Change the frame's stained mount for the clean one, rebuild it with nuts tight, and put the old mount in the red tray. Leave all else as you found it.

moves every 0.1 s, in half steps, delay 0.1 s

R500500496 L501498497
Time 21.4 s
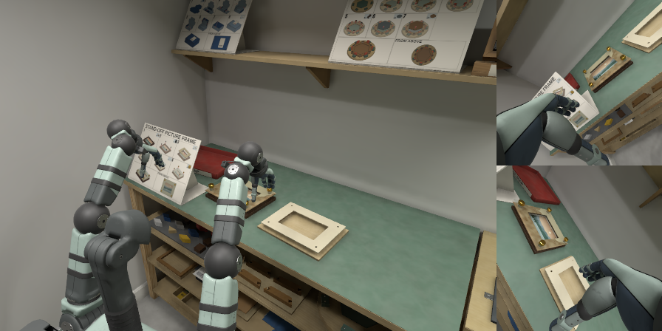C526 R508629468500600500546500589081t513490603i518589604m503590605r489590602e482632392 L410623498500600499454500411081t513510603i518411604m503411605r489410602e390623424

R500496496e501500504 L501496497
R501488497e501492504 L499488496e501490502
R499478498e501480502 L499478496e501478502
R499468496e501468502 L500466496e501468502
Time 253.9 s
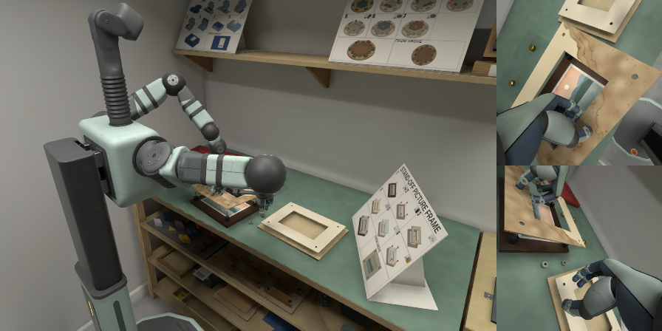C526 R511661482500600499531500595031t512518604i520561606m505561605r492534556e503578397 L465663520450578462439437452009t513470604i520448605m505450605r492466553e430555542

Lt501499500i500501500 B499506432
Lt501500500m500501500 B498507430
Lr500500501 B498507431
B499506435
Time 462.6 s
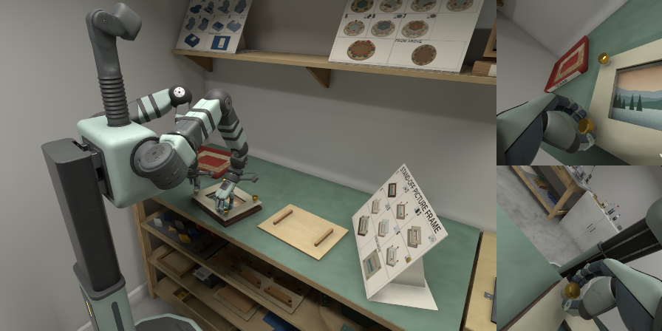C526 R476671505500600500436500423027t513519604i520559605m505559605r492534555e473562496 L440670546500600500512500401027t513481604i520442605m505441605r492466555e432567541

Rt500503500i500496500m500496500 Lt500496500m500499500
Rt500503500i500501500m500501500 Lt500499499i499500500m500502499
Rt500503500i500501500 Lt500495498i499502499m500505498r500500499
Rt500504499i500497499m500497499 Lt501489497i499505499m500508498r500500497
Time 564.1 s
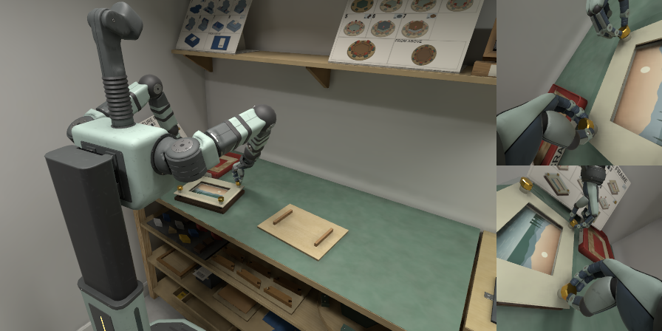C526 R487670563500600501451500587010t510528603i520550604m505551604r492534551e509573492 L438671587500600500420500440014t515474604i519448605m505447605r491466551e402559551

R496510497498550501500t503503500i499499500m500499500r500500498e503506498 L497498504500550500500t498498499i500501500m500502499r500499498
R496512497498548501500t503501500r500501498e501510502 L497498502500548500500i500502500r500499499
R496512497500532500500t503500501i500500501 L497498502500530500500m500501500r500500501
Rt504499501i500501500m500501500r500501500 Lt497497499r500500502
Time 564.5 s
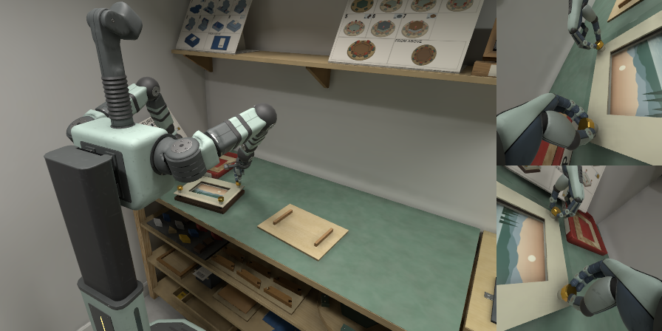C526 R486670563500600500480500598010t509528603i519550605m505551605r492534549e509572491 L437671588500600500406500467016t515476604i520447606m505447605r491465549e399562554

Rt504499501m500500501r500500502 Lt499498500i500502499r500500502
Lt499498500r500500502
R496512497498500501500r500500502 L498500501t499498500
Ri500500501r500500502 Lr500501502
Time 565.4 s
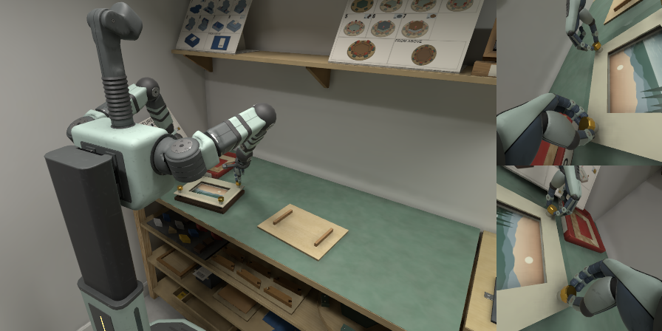C526 R486670563500600500481500598013t510527603i520552605m505553605r492534553e509572491 L437671588500600501406500467018t513477605i520446605m505447605r491466553e399562554

R497502495t503488502i500510500m500510500r500499502 Lt500497499r500500501
R497500495r500500502 Li500501500
R499498494t503489502
R501498497t501496500
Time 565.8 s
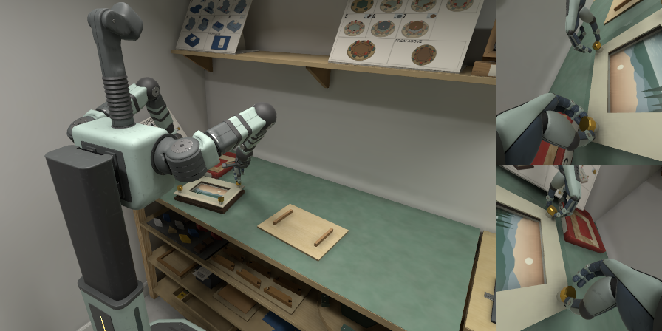C526 R486670563500600499481501598034t513516605i520563605m505563605r492534555e509572491 L437671588500600500406500467019t513477605i520445606m505446606r491466554e399562554

R499494498
R499496498
R499502498 Lt500496499
R499510498500496500500 Li499502499m500501499r500500499
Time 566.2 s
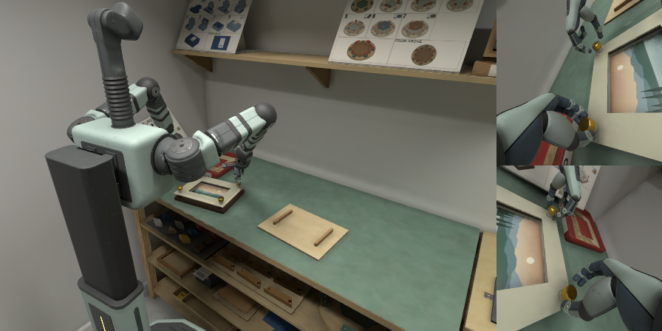C526 R486670563500600500481500598036t513515604i520563605m505563605r492534556e509572491 L437671588500600500406500467020t513477605i520445606m505446606r491466554e399562554

R499512498500472500500 Lt500496499i499503499
R499508498500452500500 Lt500495499i499505499m500504499r500499498
R499502498502464499500 Li500505499
R499500498 Lt501494499i500506499m500504499r500500498
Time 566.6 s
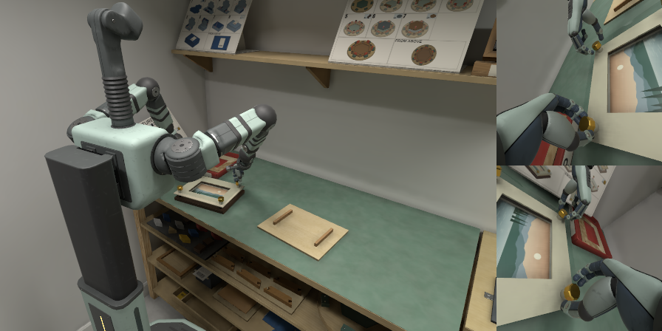C526 R486672563500600499460501592036t513515604i520563605m505563605r492534556e509574492 L437671588500600500406500467016t512476604i520447605m505447605r491466553e399562554

Lt501494499r500500498
Lt501496499i499503499m500501500
hold
hold
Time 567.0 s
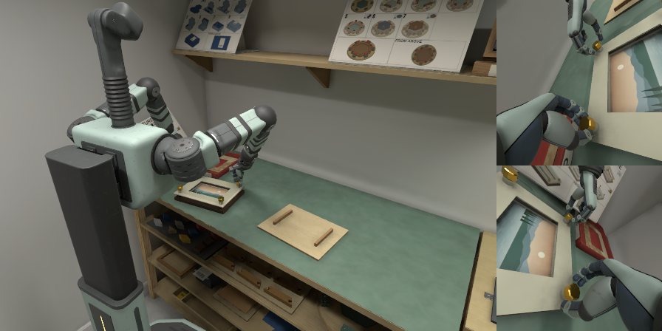C526 R486672563500600500458500591036t513515604i520563605m505563605r492534556e509574492 L437671588500600500406500467015t512475604i520448605m505449605r491466551e399562554

Li500502500
Lt500497500r500500501
Lt500497500m501500500
Lt501498500r500500502
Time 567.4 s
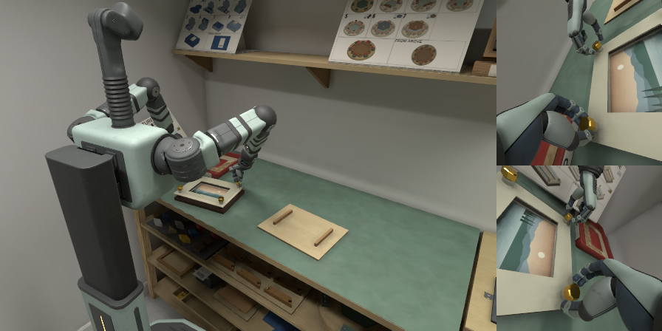C526 R486672563500600500458500591036t513515604i520563605m505563605r492534556e509574492 L437671588500600500406500467015t512476604i520448605m505449605r491466551e399562554

hold
Li500500499m500499500
Li500502500m499501500r500500501
hold
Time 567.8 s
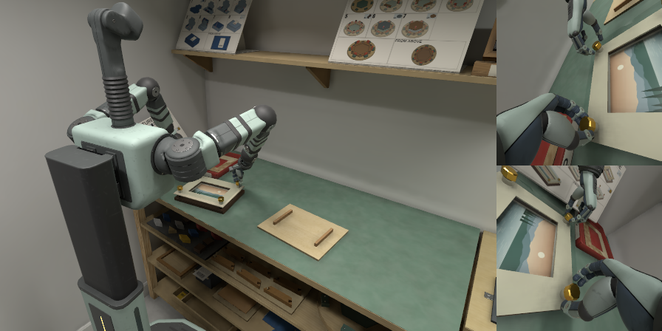C526 R486672563500600500458500591036t513515604i520563605m505563605r492534556e509574492 L437671588500600500406500467016t512476605i520448606m505448605r491466553e399562554

hold
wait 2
Rt500504500i500496500m500497500 Lr500500501
Rt500505500i500495500m500495500
Rt500505500i500495500m500495500 Lt501497499i499501499m501499499
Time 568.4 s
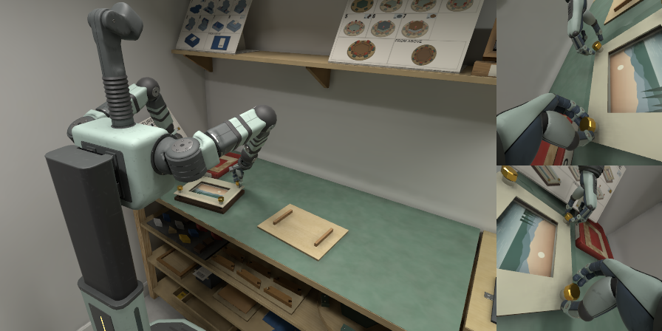C526 R486672563500600500458500591032t513517604i520562605m505562605r492534556e509574492 L438671588500600500406500467017t512478605i521447606m505448606r491466554e399562554

Rt500504500i500495500m500495500
Rt500504500i500495500m500495500 Li499499499m501498499
Rt500504500 Lm500499500
Rt500504500
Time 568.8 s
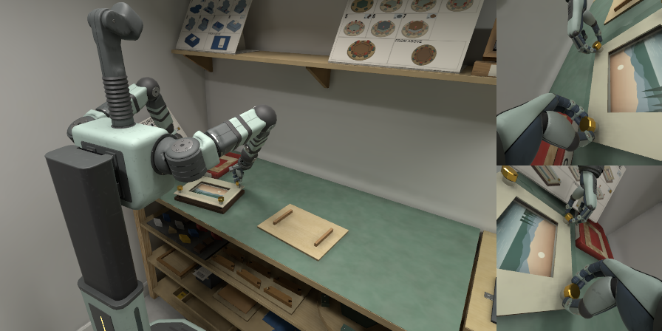C526 R486672563500600500458500591022t513520604i520555605m505555605r492534556e509574492 L437671588500600500406500467019t512477604i520445605m505446605r491466554e399562554

Rt500506499i500496499m500497499r500500499 Lt501494499i500503499m500502500r500500499
Rt501514497i499493498m500493498r500500497 Lt501492498i500504499m500503499r500500498
Rt502519494i499490497m500491496 Lt501489498i499507499m500506499
Ri499492498m500493497 Lt501493498i499505499m500503499r500500498
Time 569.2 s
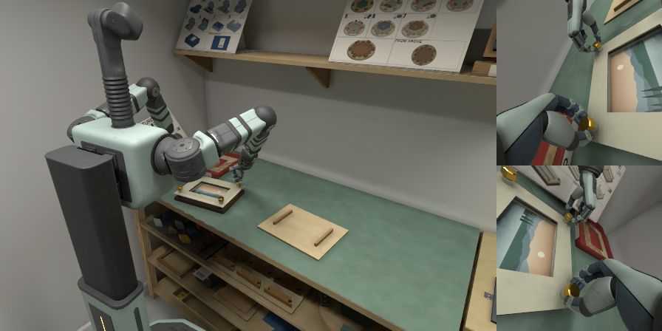C526 R487672563501600500458500591014t511525604i520552605m505551604r492534553e509574492 L437671588500600500406500467016t512475604i520446605m505448605r491466552e399562554

Rt502512496i499495498m500497498r500500498 Li499505499r500500498
R493498495t502508498i499497499m500499500r500500498 Lr500500498
Rt502503500i500498500m500499501r500500498 Lt501494499i500504500m500503500r500499498
Rt502502500i500499500m500501501r500500498 Lt502495499i500502500m500501500
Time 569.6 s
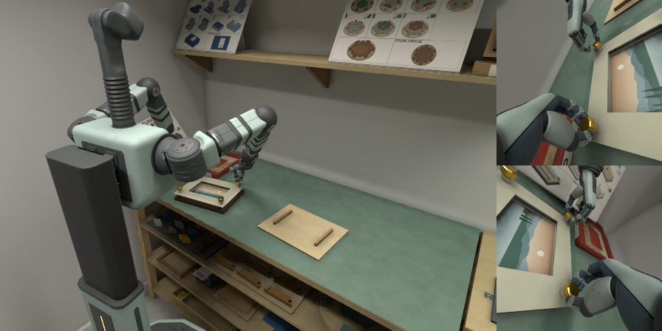C526 R487672563500600500458500591015t511525604i520553605m505552604r492534551e509574491 L437671588500600500406500467016t511476604i520448605m505449605r491465550e399562554

R495498496t502506499i499498499m500499500r500501498
Rt502506499i499496499m500497499 Lr500501501
Rt502504499i499496499m501497499 Lt501495499r500501502
Rt502502500i500497500m501498500r500500501 Lt501496500i499502499
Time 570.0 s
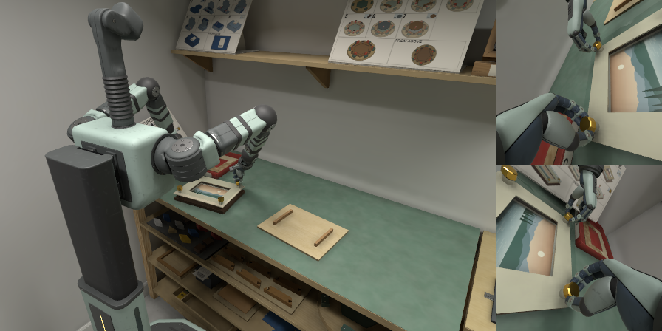C526 R487672563500600500458500591015t511525604i520553605m505551605r492535549e509574491 L437671588500600500406500467015t512476604i520447606m505448605r491465550e399562554

Rr500500502 Li499503499r500500502
Rt502502500m500499500
Rr500499502 Lm500501500r500500502
Ri499497499r500499502 Li500503500
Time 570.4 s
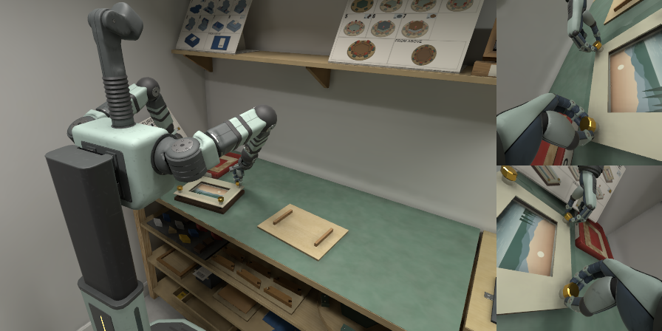C526 R486672563500600500458500591016t512523605i520552606m505552605r492535551e509574491 L437671588500600500406500467015t512476605i520448605m505449605r491466553e399562554

R498498497500512500500 Lt501497499
R495500496500532500500r500500502
R495500496500546500500i500499500m500499500
R497500495500550500500
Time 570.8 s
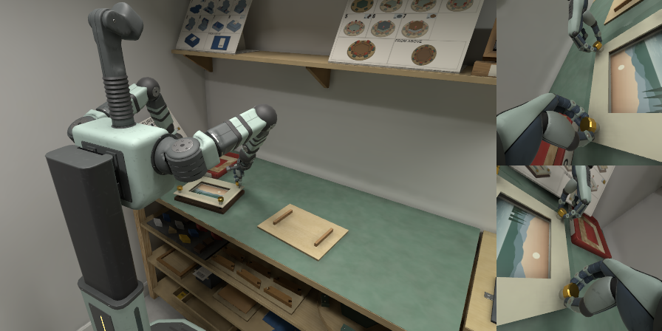C526 R486672563500600500477500597018t510522605i520553606m505552606r492534553e509573492 L438671588500600500406500467017t511477605i521448606m505449605r491466553e399562554

R496498497500540500500i500501499m500501499
Ri499498499m500499499
Ri499500499m500500499
Lt501497500i499501499
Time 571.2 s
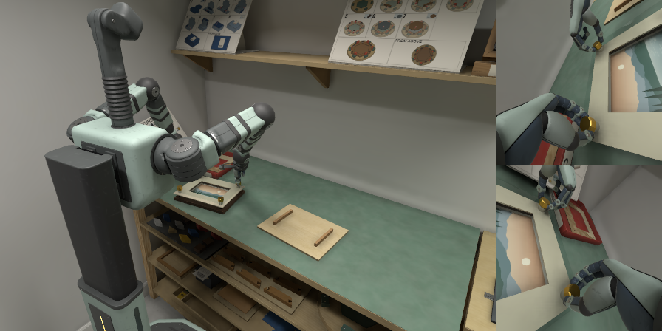C526 R486672562500600499495501600019t514522605i520554605m505554605r492534554e508572492 L437671588500600500406500467016t512476604i521447606m505448605r491466553e399562554

R502500499i500496500m500496500 Li499503499
Rt499506499i500497500m500497500 Lt501498500i499501500m500499500
R499500498500502500500i500496499m500496499r500500499 Lt501497500i500503500m500501500
Rm500498499r500500498e503510501 Lt501498499i500501499m500499500
Ri499498500 Lt501497499i500500499m500499500
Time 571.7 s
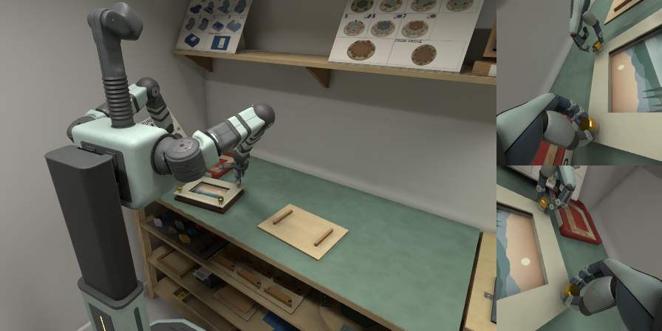C526 R486672562500600499495501600017t514523605i520552605m505553606r492534553e508573492 L437671588500600500406500467018t512477605i521446606m505448605r491466553e399562554

Rm500498499 Li499500499
Rt499504499i499497500m500496499
Ri500499499m500499499 Lm501499500r500501501
R502498499t499501500i500502500m500502500r500500501 Lt500505501i500494501m501493501
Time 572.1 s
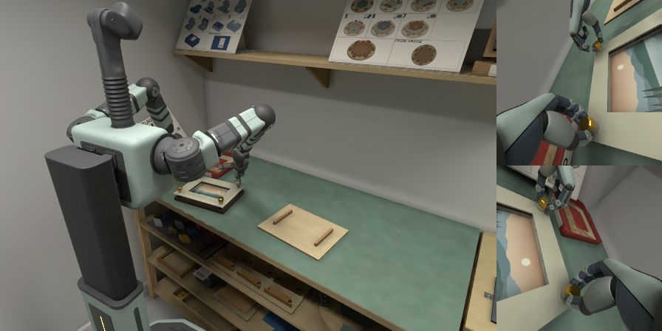C526 R486672562500600499495501600017t513523605i520552606m505553605r492534552e508573492 L437671588500600500406500467019t512477605i520445605m505446605r491466554e399562554

Rt499496500i500508500m500506500r500500502 Lt500517501i500482501m501480501r500500501
Rt499493500i500510500m500509500r500500503 Lt501525500i500475500m500474500r500500501
Ri500509500r500500503 Lt501522499i500478499m500477499
Ri500505500
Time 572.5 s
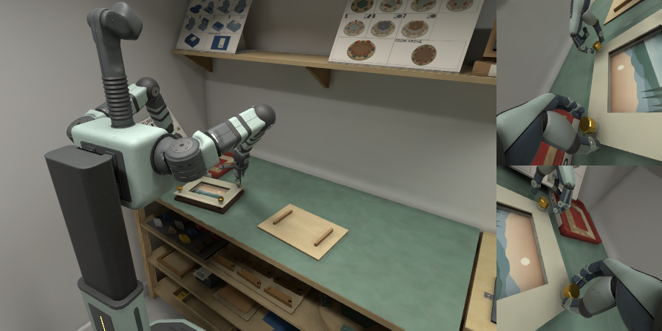C526 R486672563500600499495501600033t512517605i520563606m505563605r492534555e508573492 L437671588500600500406500467069t513501605i520420606m506419606r491466555e399562554

Lt500505499m500496499
hold
hold
hold
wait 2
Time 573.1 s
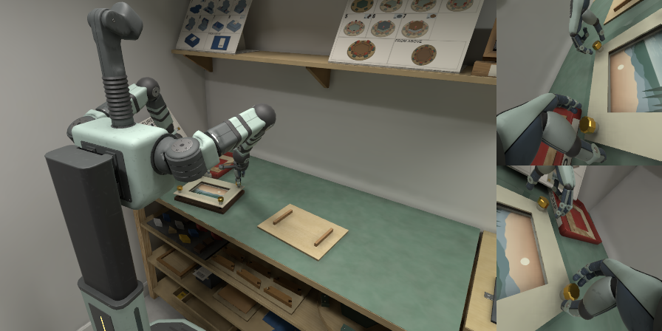C526 R486672562500600499495501600035t512516605i520563606m505563605r492534556e508573492 L437671588500600500406500467074t513504604i520417605m506418605r491466555e399562554

R498494497 L499496498
R495474496 L499478498
R492454493502496499500 L495462496
R476456477500484500500 L485458490500490500500
R456470458500472500500 L475466484500478500500
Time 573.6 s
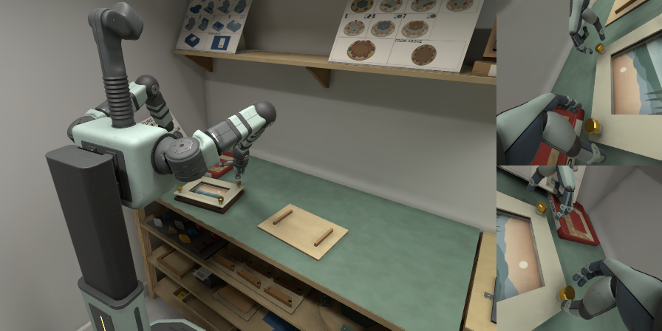C526 R485666562500600500493500600035t512516605i520563606m505563605r492534556e509567489 L437666588500600500406500466074t513504604i520417605m506418605r491466555e398557552

R440486442500460500500 L470478480500466500500
R431496433500452500500 L470492480500456500500
R424498430500450500500e506498490 L468498479500450500500
R424500430500450500500e505500493 L464498477502450499500
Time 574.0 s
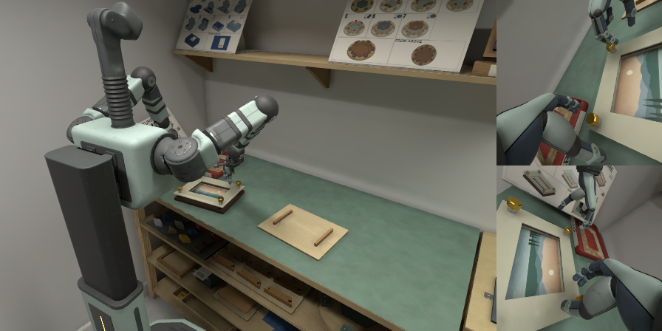C526 R472663549500600500462500593035t512516605i520563606m505563605r492534556e510564486 L431663584500600500419500442074t513504604i520417605m506418605r491466555e399550547

R424500430500450500500e498500501 L460498474502450499500
R424500430500450500500e494498506 L462500473500450500500e513488479
R425498432498452501500e491498512 L468502479500450500500e511496487
R431502438498456501500 L472508483500454500500e510504497
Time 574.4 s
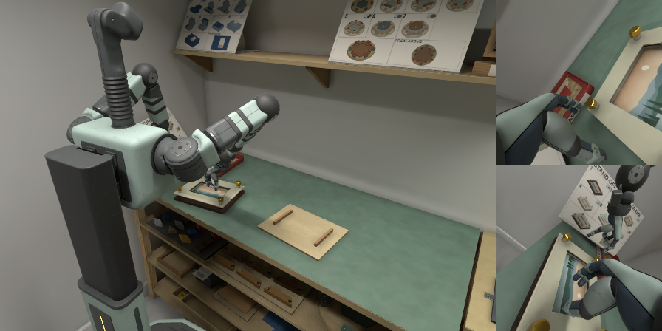C526 R456663534500600500431500573035t512516605i520563606m505563605r492534556e510563486 L423663578500600500446500416074t513504604i520417605m506418605r491466555e402547542

R445514451500464500500 L479524487500472500500e512522509
R463528466500476500500 L484540488500490500500e512536518
R479540482 L492542493
R493546495 L496538497
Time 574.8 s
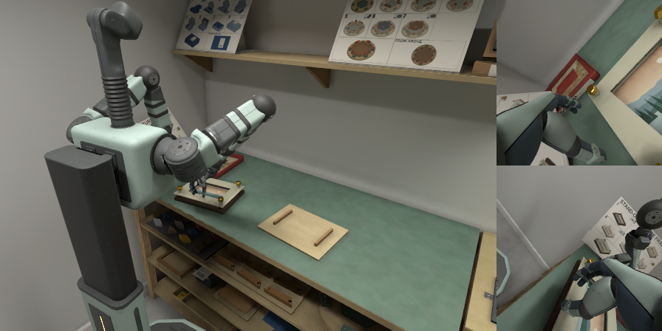C526 R445669525500600500416500555035t512516605i520563606m505563605r492534556e508567491 L419670576500600500461500408074t513504604i520417605m506418605r491466555e405553544

R499540498500500500500 L499528498
R499528498 L499520498
R498514497 L499510498
R499504498
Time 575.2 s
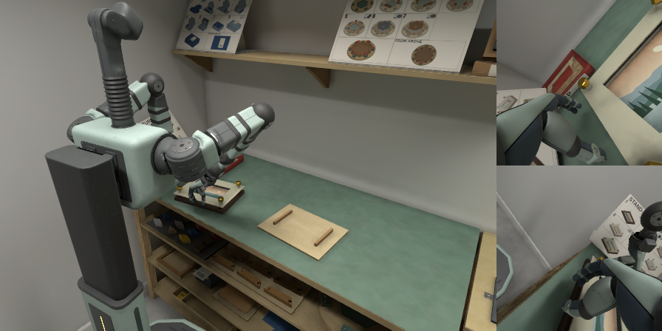C526 R445675525500600500416500554035t512516605i520563606m505563605r492534556e508573493 L419675576500600500461500408074t513504604i520417605m506418605r491466555e406558546

hold
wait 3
R499498498
L499498498
hold
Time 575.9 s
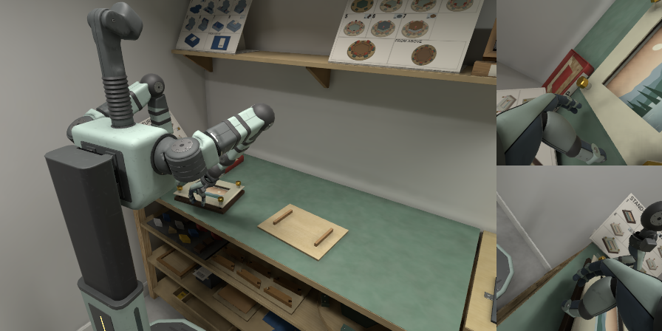C526 R445675525500600500416500555035t512516605i520563606m505563605r492534556e508573493 L419675576500600500461500408074t513504604i520417605m506418605r491466555e406558546

hold
R503498505 L506498494e497504504
R506498510 L511498491e496502505
R506498510 L511498491e494504506
R505500509 L509500492e495504507
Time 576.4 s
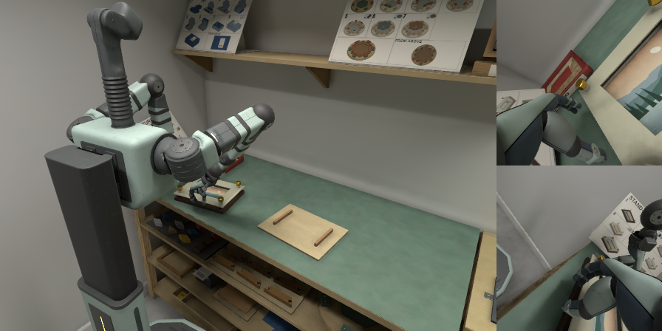C526 R446675526500600500416500555035t512516605i520563606m505563605r492534556e508573493 L421675575500600500461500408074t513504604i520417605m506418605r491466555e405558547

R506500506 L511498496e499504503
R510500501500502500500 L517498497500502500500
R515498498500504500500 L525498500500506500500
R521498497500506500500 L534500499500508500500i501500500
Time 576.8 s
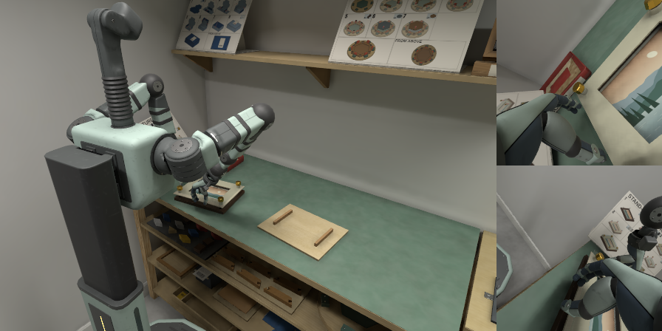C526 R448675527500600500417500556035t512516605i520563606m505564605r492534556e509572492 L424674575499600500460500408074t511504604i518418605m506418605r491466555e406558547

R530500497500508500500 L547500499499508498500
R537502496500510500500 L559498495499510498500i502500500e504510503
R539502496500512500500 L565498493499512498500e498510508
R542500497502512499500 L568498494501514497500e503514505
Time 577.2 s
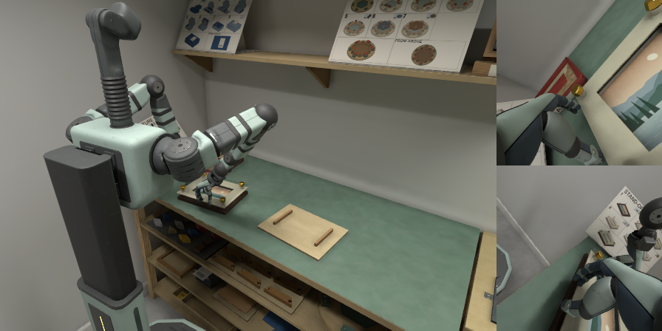C526 R454675527500600499420500560035t512516605i520563606m506563605r492534556e512572487 L432675576499600500455500410074t508503604i517417605m505418605r491466555e406559547

R542500497502512499500 L568498494501514497500
R542500497500512500500 L571498492499514498500t506501500e509514500
R544500496499514498500 L571498492499514498500e504520507
R544500496499514498500 L569498491499514498500e508520502
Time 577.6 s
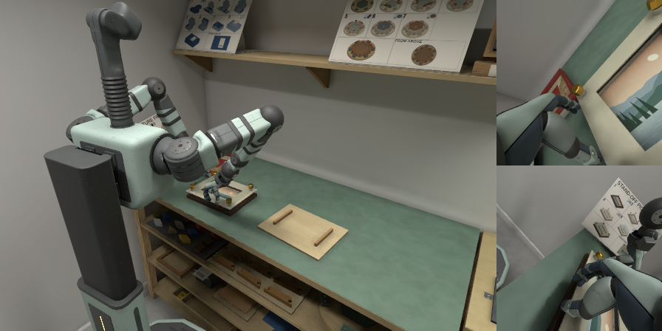C526 R462675526499600500425500567035t512516605i520563606m506563605r492534556e516571481 L445675577499600500448500415073t507503604i517417605m505417605r491466555e407562548

R540500498500512500500 L564498492499512498500
R538500499500510500500 L563498490499512498500
R536502498502510499500 L559498490501510497500e511520499
R531502499502510499500 L551498490499508498500e504522507
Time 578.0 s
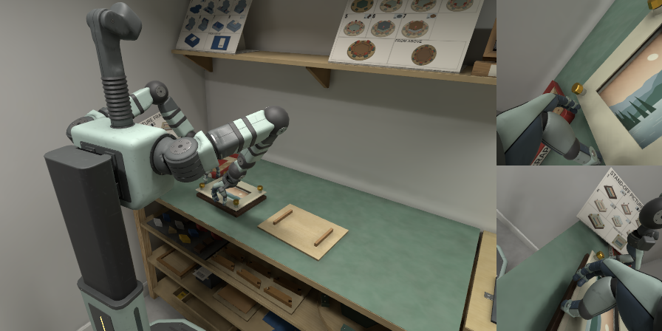C526 R470675525499600500431500572035t512516605i520563606m506563605r492534556e519571476 L456675578499600500441500419073t507503604i517417605m505417605r491466555e410566547

R523500501 L538498490499508498500e503518505
R519500501499504498500 L531498490t507501501e506512499
R512500500499504498500 L520498491i502501500
L516498491499502498500
